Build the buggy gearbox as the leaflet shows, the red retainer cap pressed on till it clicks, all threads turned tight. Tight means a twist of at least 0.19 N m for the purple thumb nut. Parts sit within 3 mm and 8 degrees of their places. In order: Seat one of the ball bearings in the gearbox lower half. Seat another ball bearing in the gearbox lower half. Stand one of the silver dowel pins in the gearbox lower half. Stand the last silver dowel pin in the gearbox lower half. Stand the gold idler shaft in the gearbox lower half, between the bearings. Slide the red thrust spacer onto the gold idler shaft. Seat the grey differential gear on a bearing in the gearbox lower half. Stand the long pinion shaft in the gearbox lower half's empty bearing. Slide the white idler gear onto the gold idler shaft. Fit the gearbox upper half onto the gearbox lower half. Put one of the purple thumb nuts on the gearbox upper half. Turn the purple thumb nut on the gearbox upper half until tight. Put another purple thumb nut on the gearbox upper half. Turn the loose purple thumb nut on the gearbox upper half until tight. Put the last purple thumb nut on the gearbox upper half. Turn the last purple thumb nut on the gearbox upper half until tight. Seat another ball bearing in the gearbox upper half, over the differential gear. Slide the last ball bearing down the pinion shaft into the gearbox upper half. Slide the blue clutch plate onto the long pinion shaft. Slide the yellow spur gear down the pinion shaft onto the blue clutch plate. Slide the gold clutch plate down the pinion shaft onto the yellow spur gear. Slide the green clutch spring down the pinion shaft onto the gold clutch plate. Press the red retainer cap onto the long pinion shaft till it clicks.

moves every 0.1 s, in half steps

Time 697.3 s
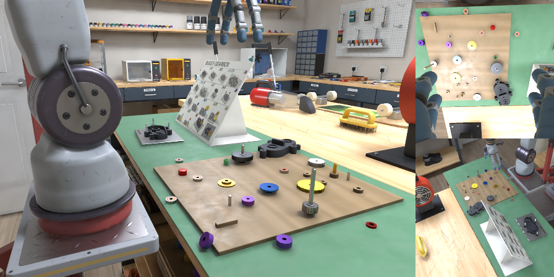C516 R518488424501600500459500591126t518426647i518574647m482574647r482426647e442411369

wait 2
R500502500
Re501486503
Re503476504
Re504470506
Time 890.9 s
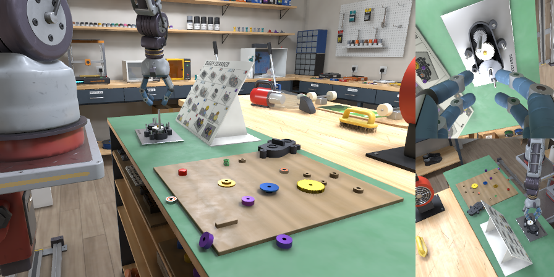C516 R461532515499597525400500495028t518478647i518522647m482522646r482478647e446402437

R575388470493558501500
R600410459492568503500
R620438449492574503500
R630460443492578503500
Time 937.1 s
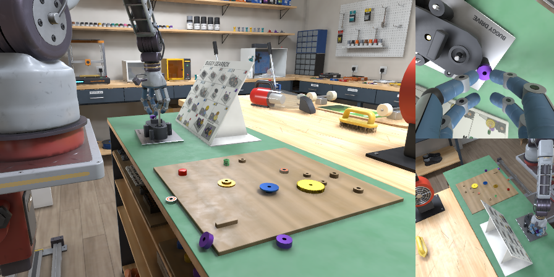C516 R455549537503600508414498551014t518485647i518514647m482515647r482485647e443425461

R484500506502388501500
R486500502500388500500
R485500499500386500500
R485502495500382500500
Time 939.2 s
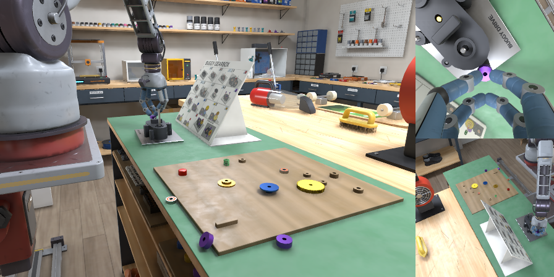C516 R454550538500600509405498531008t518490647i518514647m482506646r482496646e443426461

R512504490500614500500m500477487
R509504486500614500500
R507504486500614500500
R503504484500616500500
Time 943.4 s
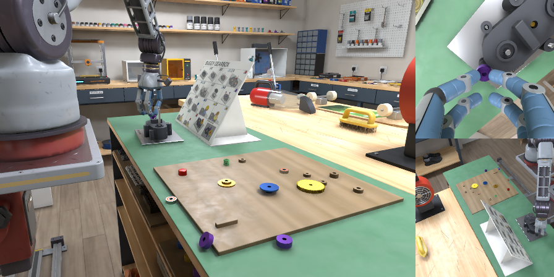C516 R449550535491600502458498409010t519487647i518513647m482512646r482489647e443428462

R508502511500588500500t500506500i500499500m500495500r500505500
R511504510500610500500t500506500m500495500r500505500
R512504508499616502500t500500499m500495500r500504500
R513504504499616502500t500505498i500492497m500496498r500505498
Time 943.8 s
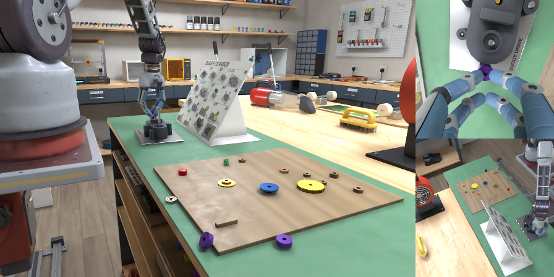C516 R451550538494600507409498458007t518491648i518514648m482507647r482493647e443427461

R515506501500616500500t500512494i500482492m500486493r500514492
R515504496500616500500t500519491i500473487m500478487r500523487
R514504494500616500500t500521490i500471485m500476486r500524486
R513504491500616500500t500521489r500523486
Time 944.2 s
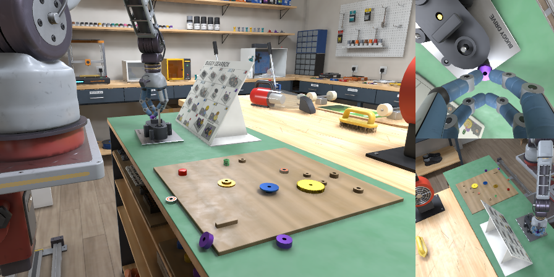C516 R454550538501600509408497538007t519491647i518514647m482506646r482495646e443426461

R510504489500616500500
R509504486499616502500
R505504485499616502500
R503504486498616499500
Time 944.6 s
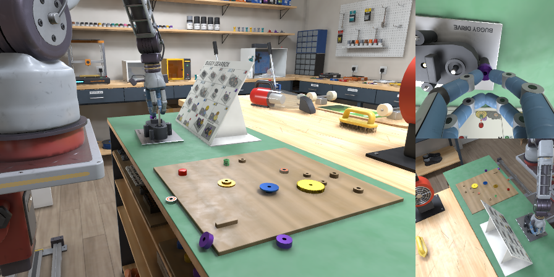C516 R457550535507600506466497594006t519491647i518513647m482506646r482496645e442425461

R499504484498616499500
R496504485500616500500
R494504486500616500500
R490504488500616500500
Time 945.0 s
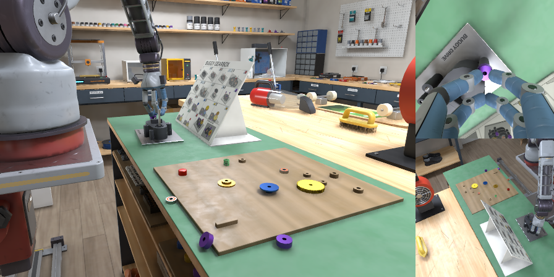C516 R456550531509600498546497589006t519491647i518513647m482506646r482496645e441426461

R489504490500608500500
R494504495500570500500
hold
R499504502500506500500
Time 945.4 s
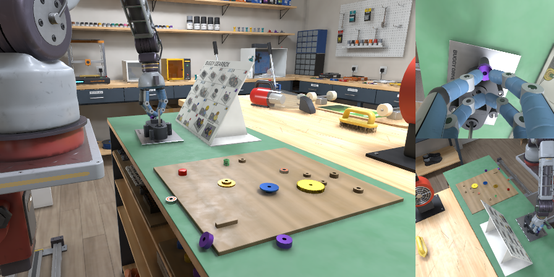C516 R455550530507600495583497556006t519491647i518513647m482506646r482496645e441427462

hold
hold
R502498501m500478487r500522487
R501496503500492500500t499514492i500478489m500485491r500515491
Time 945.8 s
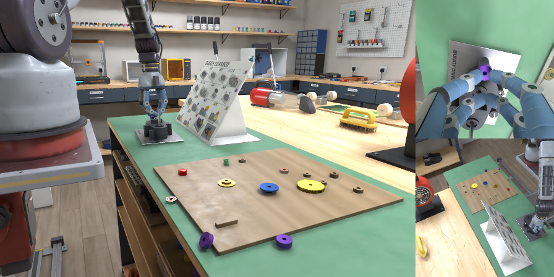C516 R455550530507600494583498556006t519491647i518513647m482506645r482496646e441426462

R505494507500452500500t499503497i500491496m500498498r500501498
R510494512500408500500t499495499i500501499m500508501r500491501
R509496513502384501500t500494499i500502499m500509501r500490501
R506500514502380501500t500493501
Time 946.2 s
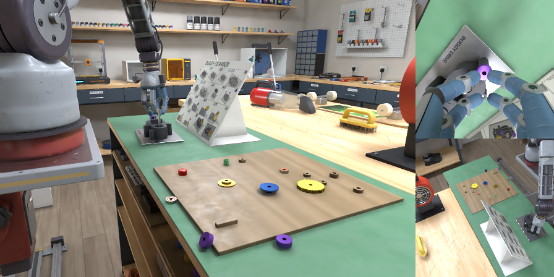C516 R456549532509600500532497595010t518486646i518513646m482513646r482488646e441426461

R504500515500382500500m500504501
R501500516500384500500
R497500516500384500500
R493500514502384501500
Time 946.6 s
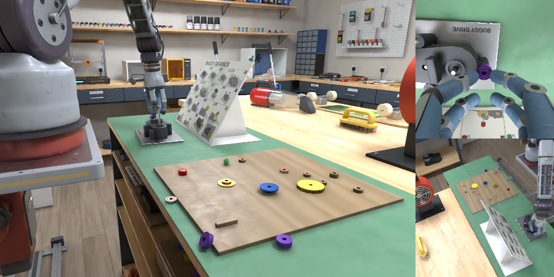C516 R456549536506600506451498587014t518485646i518515646m482515647r482485646e442425461

R490500511502384501500
R490500511500384500500
R487500509500384500500
R484502506500384500500
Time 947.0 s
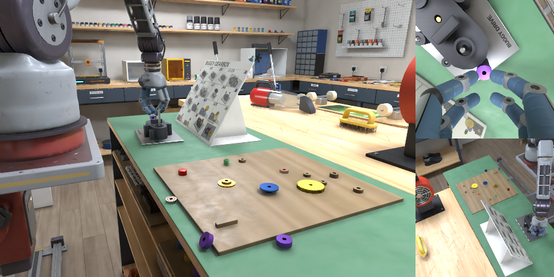C516 R453549538499600509402497521014t518485646i518515646m482515647r482485646e443426461

R484500501502384501500
R483500498502384501500
R485502495500382500500
R486506491500380500500
